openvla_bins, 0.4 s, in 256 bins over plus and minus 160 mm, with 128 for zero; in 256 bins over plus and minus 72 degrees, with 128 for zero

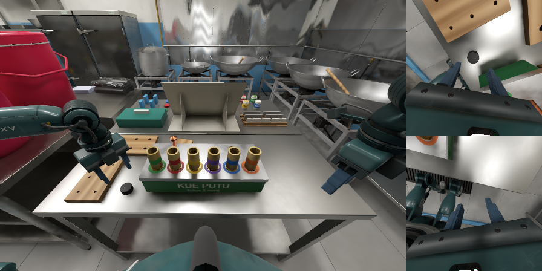R 304 106 307, 0 79 61, 90 -26 34, 50. L -277 119 438, 0 78 62, 61 -49 62, 60. Base. Head 1 38. Camera 468, 0 -79 -62

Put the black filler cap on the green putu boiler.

128 128 128 128 128 128 117 127 154 147 128 114 117 140 128 128 128 128 128
